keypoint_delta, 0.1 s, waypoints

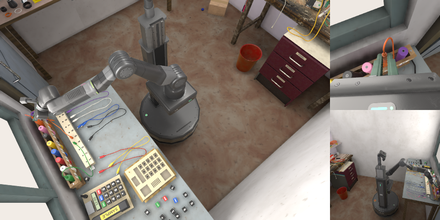R -707 993 412, -68 70 -21, -30 0 95, 10. Base. Camera 1155, -2 91 41, 100 2 0

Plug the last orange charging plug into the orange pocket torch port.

R498505500498501508504502489 B500500500
